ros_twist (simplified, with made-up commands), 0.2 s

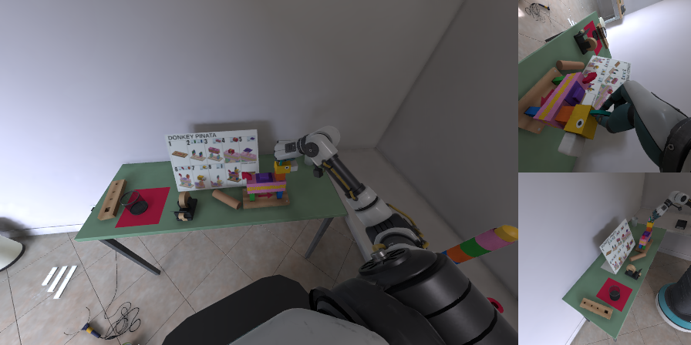R 513 -346 287, 53 -18 -83, 38 92 4, 0, tips 16 36 124, 17 54 126, 7 45 63, -10 43 56, -22 42 51. Base. Head -25 46. Camera 64 -39 769, 63 -29 -72, -42 -91 0

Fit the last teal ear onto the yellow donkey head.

twist: {linear: {x: -0.002, y: 0.002, z: -0.022}, angular: {x: 0.00, y: 0.00, z: 0.00}}
gripper: {position: 0.000}
thumb: {thumb_x: 0.000, thumb_y: 0.000, thumb_z: 0.000}
index: {index_x: 0.000, index_y: 0.000, index_z: 0.000}
middle: {middle_x: 0.000, middle_y: 0.000, middle_z: 0.000}
ring: {ring_x: 0.000, ring_y: 0.000, ring_z: 0.000}
little: {little_x: 0.000, little_y: 0.000, little_z: 0.000}
cmd_vel: {linear: {x: 0.000, y: 0.000}, angular: {z: 0.00}}
head: {pan: 0.00, tilt: 0.00}
